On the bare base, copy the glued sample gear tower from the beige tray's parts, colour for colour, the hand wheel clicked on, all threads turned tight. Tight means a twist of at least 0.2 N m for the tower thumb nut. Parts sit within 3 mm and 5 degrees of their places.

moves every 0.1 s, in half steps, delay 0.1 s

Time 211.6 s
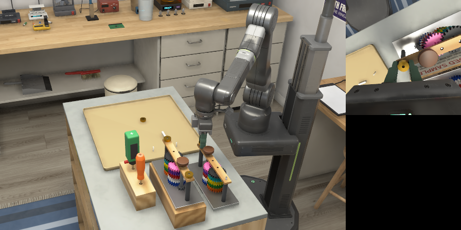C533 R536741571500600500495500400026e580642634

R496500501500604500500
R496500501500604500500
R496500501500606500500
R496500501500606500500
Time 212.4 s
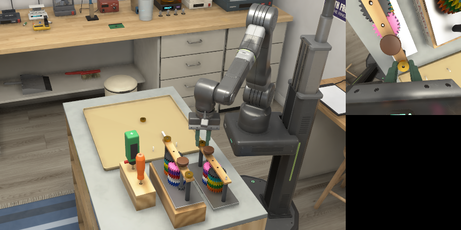C533 R536741571500600500400500508026e580642634

R496500501500604500500
R496500501500604500500
R496500501500604500500
R498500500500604500500
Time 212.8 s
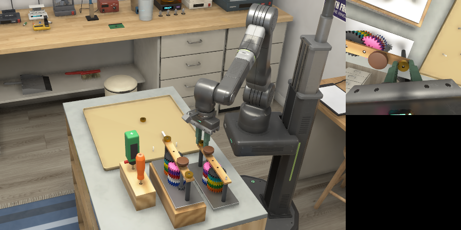C533 R535741571500600500436500577026e580642634

R498500500500606500500
R498500500500606500500
R498500500500604500500
R498500500500604500500
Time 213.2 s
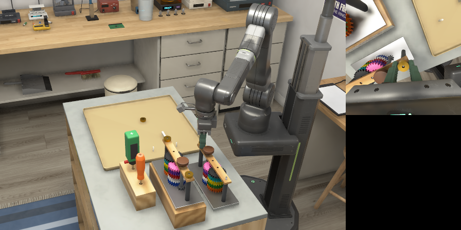C533 R535741571500600500512500599026e580642634

R498500500500604500500
R498500500500604500500
R498500500500604500500
R498500500500604500500
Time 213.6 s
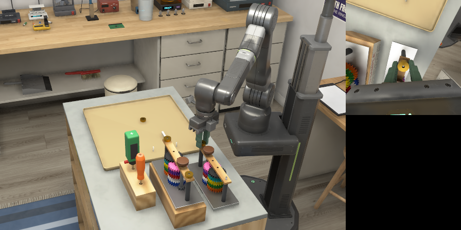C533 R535741571500600500579500561026e580641634

R496500501500602498500
R496500501500592498500
R496500501500574500500
R498500500502542500500
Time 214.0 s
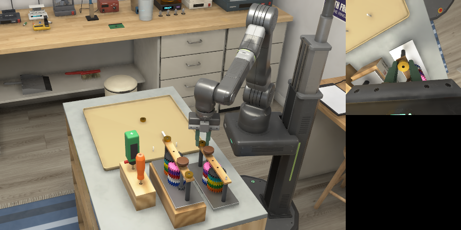C533 R536741571500600500600500490026e580642634

R498500500502514500500
R498500500500502500500
hold
R496500501500500500510
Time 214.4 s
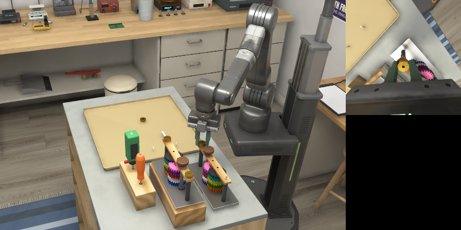C533 R536741571500600500596500471026e580642634

hold
hold
hold
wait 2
R498502499500498500500
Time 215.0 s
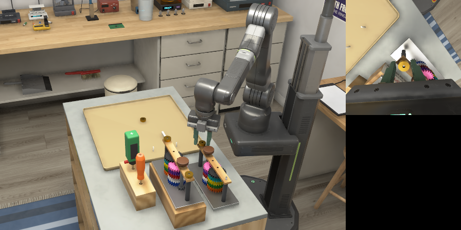C533 R535741571500600500596500471036e580642634

R498502499500484500500
R498502500500468500500
R498502500500450500500
R498502500500434498500
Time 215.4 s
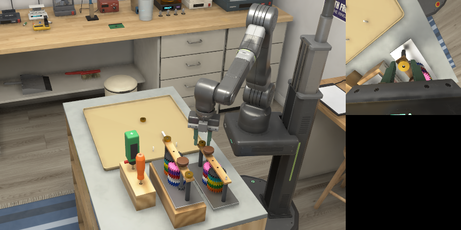C533 R535741571500600500599500488036e580642634

R498502500500418498500
R498502500500404500500
R498500500500398500500
R498500500500398500500
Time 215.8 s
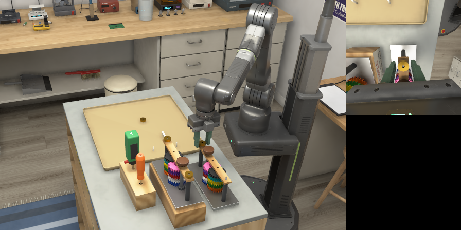C533 R536741571500600500585500552036e580642634

R496502501500400500500
R498502500500398500500
R498502500500398500500
R498502499500398500500
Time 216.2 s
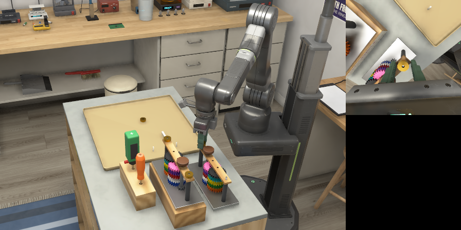C533 R536741571500600500524500597036e580641634

R496502499500398500500
R496502501500398500500
R498502500502398500500
R498502500502398500500
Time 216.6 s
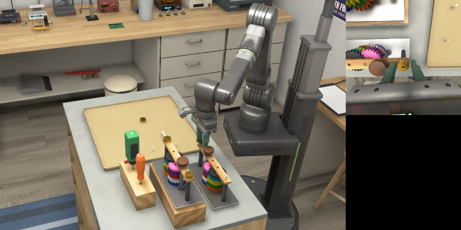C533 R535741571500600500449500586036e580641634

R498502500500398500500
R498502500500400498500
R498502500500400498500
R496502499500398500500
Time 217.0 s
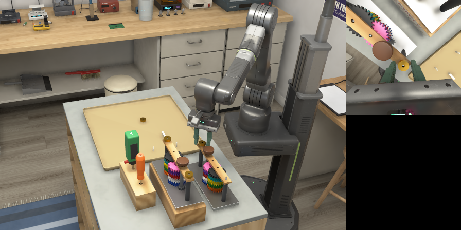C533 R536741571500600500403500526036e580642634

R496500501500398500500
R498500500500398500500
R498502500500398500500
R498502500500398500500
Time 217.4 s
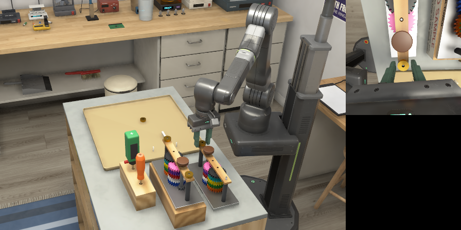C533 R535741571500600500413500450036e580642634

R498502500500398500500
R498502500500398500500
R498502499500398500500
R496502499500398500500
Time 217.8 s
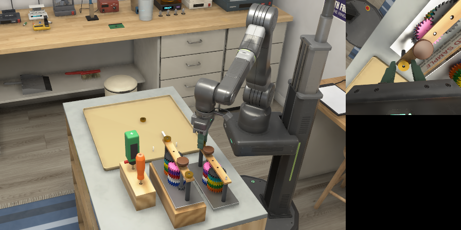C533 R536741571500600500474500403036e580642634

R496502501500398498500
R498502500500402498500
R498502500498412500500
R498502500498428500500
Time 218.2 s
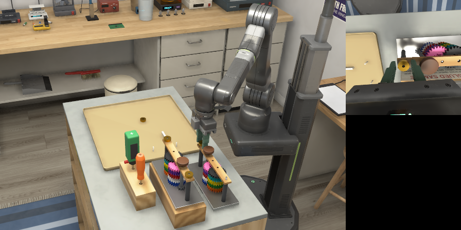C533 R536741571500600500547500412036e580642634

R498500500500458500500
hold
hold
hold
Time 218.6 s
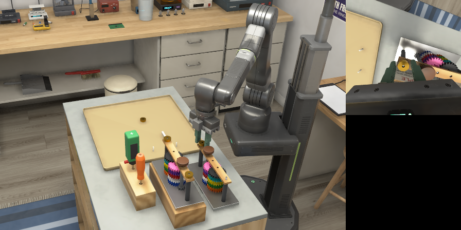C533 R536741571500600500569500427036e580641634

R496502501500500500464
hold
hold
hold
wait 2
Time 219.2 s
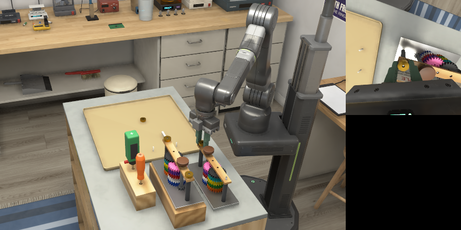C533 R536741571500600500569500427026e580641634

R498502500500516500500
R498502500500546500500
R498502500500574500500
R496502501500592500500
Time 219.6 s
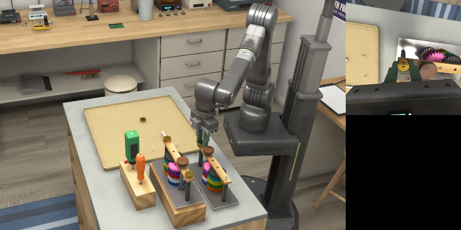C533 R536741571500600500549500413026e580641634

R496502501500602500500
R496502501500604500500
R498502500500604500500
R498502500500604500500
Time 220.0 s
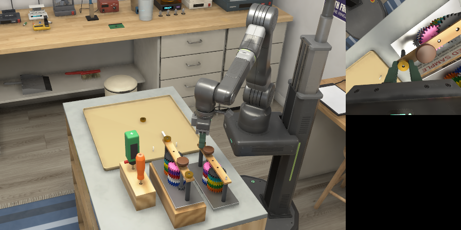C533 R536741571500600500475500403026e580641634

R498502500500604500500
R496502501500604500500
R496502501500604500500
R496502501500606500500
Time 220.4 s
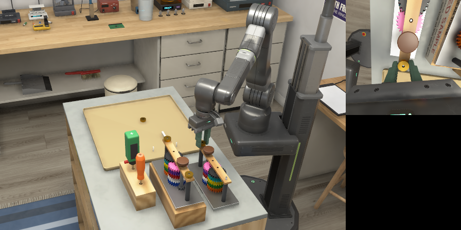C533 R536741571500600500413500450026e580642634

R496502501500606500500
R496502501500604500500
R496502501500604500500
R496502501500604500500
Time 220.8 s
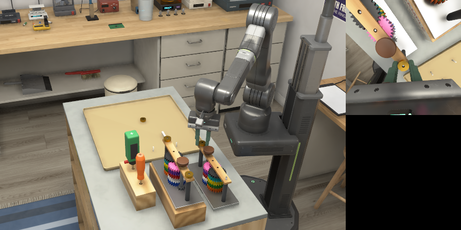C533 R536741571500600500404500528026e580642634

R496502501500604500500
R496502501500604500500
R496502501500604500500
R496502501500604500500
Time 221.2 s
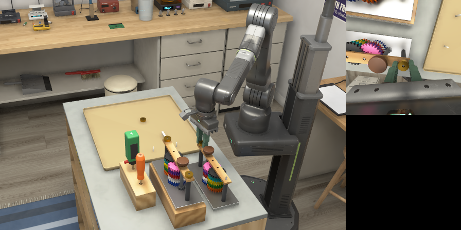C533 R536741571500600500453500588026e580642634

R496502501500604500500
R496502501500606500500
R496500501500606500500
R496500501500604500500
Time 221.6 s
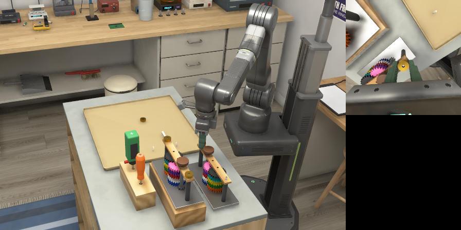C533 R536741571500600500531500595026e580642634

R496500501500604500500
R496500501500604500500
R496500501500604500500
R496500501500604500500
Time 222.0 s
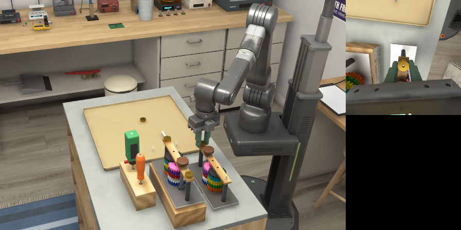C533 R536741571500600500590500544026e580642634

R496500501500598500500
R496500501500584500500
R496500501500558500500
R496500501500528500500
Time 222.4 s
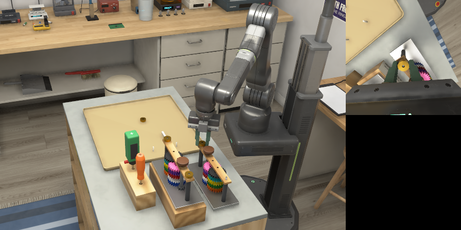C533 R536741571500600500598500478026e580642634

hold
hold
R496500501500498500510
hold
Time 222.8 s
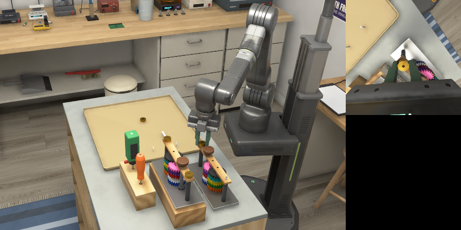C533 R536741571500600500596500471026e580642634

hold
hold
R498502500500496498500
R500502500500484498500
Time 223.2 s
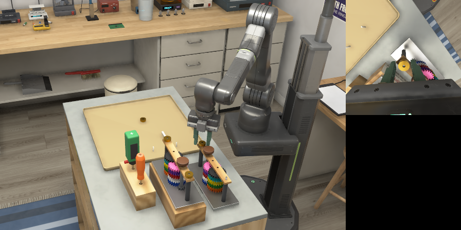C533 R535741571500600500596500472036e580641634

R498502500500468500500
R498502499500450500500
R498502499500434500500
R498502500500418500500
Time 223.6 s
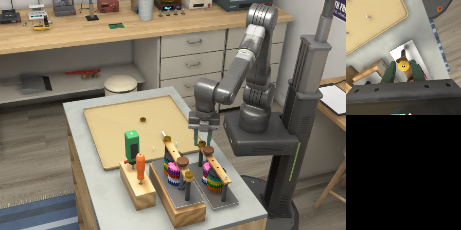C533 R535741571500600500600500501036e580641634

R498502500500404500500
R496502501500398500500
R496502501500398500500
R498502500500398500500
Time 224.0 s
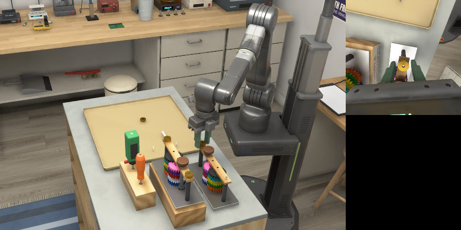C533 R535741571500600500574500568036e580642634

R498502500500398500500
R498502500500398500500
R498500500500400500500
R498500500502400500500
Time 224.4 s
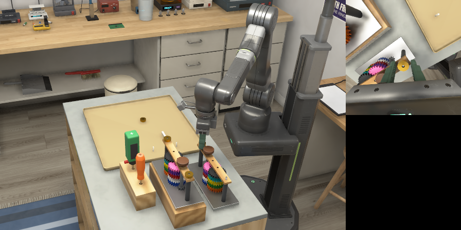C533 R536741571500600500505500600036e580641634

R498502500502398500500
R496502499500398500500
R496502499500398498500
R498502500500398498500
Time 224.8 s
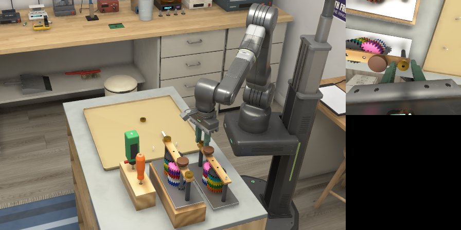C533 R535741571500600500433500575036e580642634

R498502500500398500500
R498502500500398500500
R498502500500398500500
R496502501500398500500
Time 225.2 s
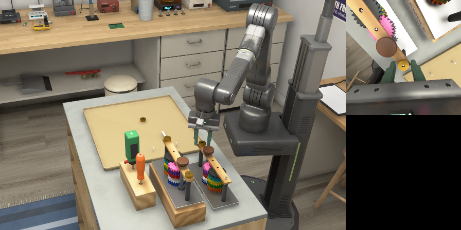C533 R536741571500600500400500506036e580642634

R496502501500398500500
R498502499500398500500
R498502499500398500500
R498502500500400500500
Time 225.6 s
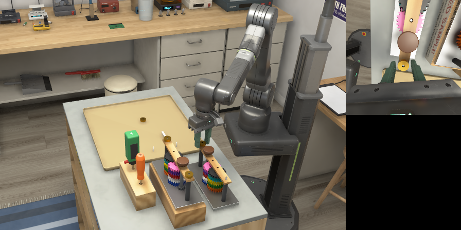C533 R536741571500600500425500434036e580642634

R498502500500400500500
R498500500500398500500
R496500501500398498500
R496502501500398498500
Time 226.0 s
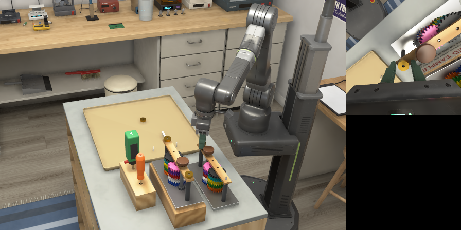C533 R536741571500600500493500400036e580642634

R498502500500400500500
R498502500500412500500
R498502499500428500500
R496502499500458500500
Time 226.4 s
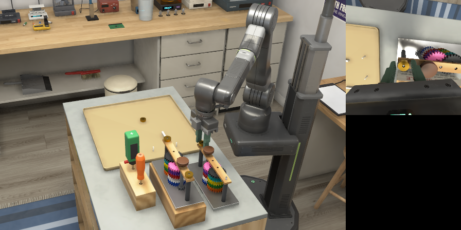C533 R536741571500600501559500420036e580642634

hold
R498502500
hold
R498502500500500500465
hold
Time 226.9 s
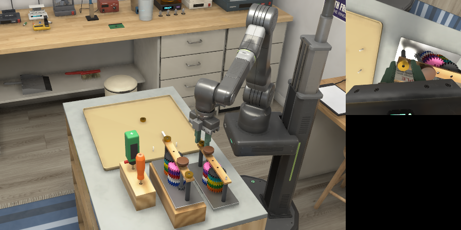C533 R536741571500600500569501427036e580642634

hold
hold
R496502501500504498500
R496502501500530500500
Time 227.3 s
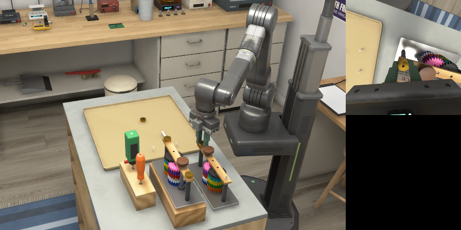C533 R536741571500600500568500427024e580642634

R496502501500562500500
R498502500500586500500
R498502500500598500500
R498502500500602500500
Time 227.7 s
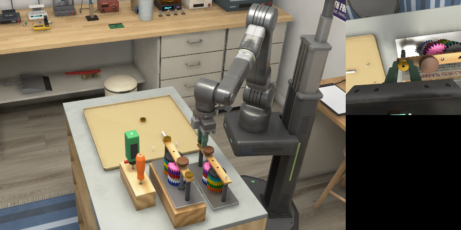C533 R536741571500600500524500403024e580642634

R496502501500604500500
R496502501500604500500
R496500501500604500500
R496500501500604500500
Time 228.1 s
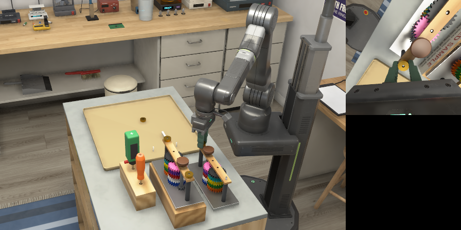C533 R536741571500600500448500415024e580642634

R496500501500604500500
R496500501500604500500
R496500501500604500500
R496500501502606500500
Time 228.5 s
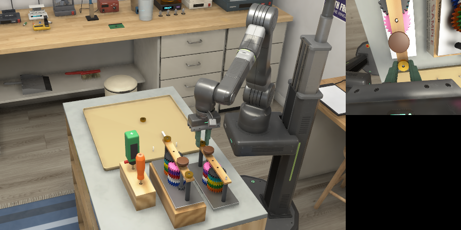C533 R536741571500600500402500478024e580642634

R496500501502606500500
R496500501500604500500
R496500501500604500500
R496500501500604500500
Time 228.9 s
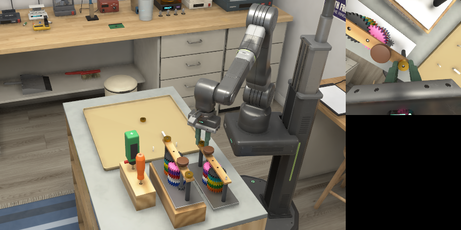C533 R536741571500600500416500555024e580642634

R496500501500604500500
R496500501500604500500
R496500501500604500500
R496500501500604500500
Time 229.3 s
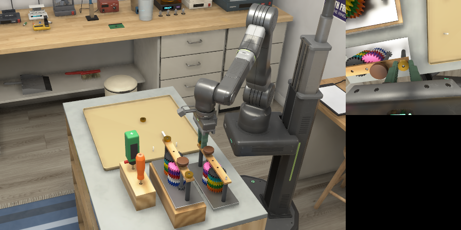C533 R536741571500600500481500598024e580642634

R496500501500604500500
R496500501500604500500
R496500501500604500500
R496500501500604500500
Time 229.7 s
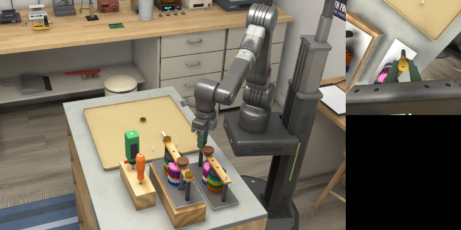C533 R536741571500600500557500582024e580642634

R496500501500606500500
R496500501500606500500
R496500501500602500500
R496500501500590500500
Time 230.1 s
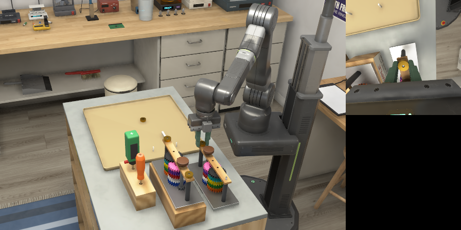C533 R536741571500600500599500516024e580642634

R496500501500574500500
R496500501500542500500
R496500501500514500500
hold
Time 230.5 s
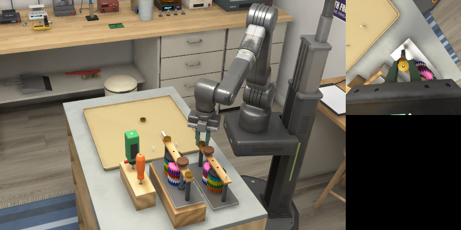C533 R536741571500600500596500472024e580642634

hold
R496500501500498500511
hold
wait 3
R498500500
